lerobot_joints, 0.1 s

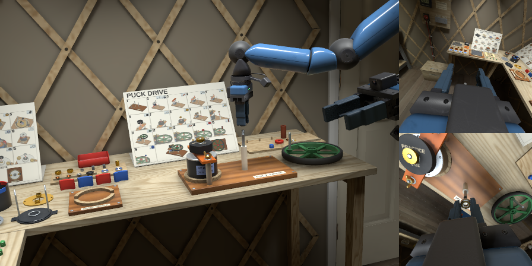R joints 0 45 55 0 -100 15, 684 -218 190, 1 0 -100, -27 -96 0, 24. L joints 25 -17 137 0 -42 0, 482 402 344, 89 41 -20, 42 -91 0, 56. Torso joints 796. Base. Camera 618 1168 531, 15 -95 -26, -99 -13 -7
{"right_j1.pos": 0.2, "right_j2.pos": 45.3, "right_j3.pos": 55.4, "right_j4.pos": 0.0, "right_j5.pos": -100.3, "right_j6.pos": 15.2, "right_grip.pos": 26, "left_j1.pos": 25.0, "left_j2.pos": -16.7, "left_j3.pos": 136.9, "left_j4.pos": 0.0, "left_j5.pos": -41.7, "left_j6.pos": -0.2, "left_grip.pos": 60, "t1.pos": 795.7, "forward.pos": 0.0, "left.pos": 0.0, "turn_left.pos": 0.0}

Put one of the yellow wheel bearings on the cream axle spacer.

{"right_j1.pos": 0.2, "right_j2.pos": 45.3, "right_j3.pos": 54.9, "right_j4.pos": 0.0, "right_j5.pos": -99.9, "right_j6.pos": 15.1, "right_grip.pos": 0, "left_j1.pos": 24.9, "left_j2.pos": -16.8, "left_j3.pos": 136.9, "left_j4.pos": 0.0, "left_j5.pos": -41.7, "left_j6.pos": -0.2, "left_grip.pos": 60, "t1.pos": 795.7, "forward.pos": 0.1, "left.pos": 0.1, "turn_left.pos": 0.0}
